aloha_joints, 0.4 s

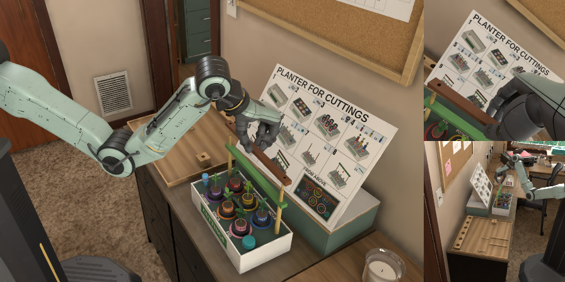R joints 98 50 91 25 -109 -27, 85 -670 1040, 0 -1 -100, 56 -83 1, 13, tips 19 40 149, 30 72 150, 8 72 150, -13 52 68. Torso joints 546. Base. Camera -651 -656 1604, 79 10 -60, 11 -99 -2
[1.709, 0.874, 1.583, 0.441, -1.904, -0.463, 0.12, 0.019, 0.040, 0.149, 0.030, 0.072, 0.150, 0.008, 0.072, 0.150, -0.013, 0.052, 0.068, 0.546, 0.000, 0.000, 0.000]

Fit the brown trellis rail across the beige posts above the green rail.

[1.702, 0.868, 1.577, 0.427, -1.910, -0.466, 0.00, 0.020, 0.051, 0.145, 0.030, 0.066, 0.148, 0.008, 0.067, 0.148, -0.013, 0.052, 0.068, 0.546, 0.000, 0.000, 0.000]
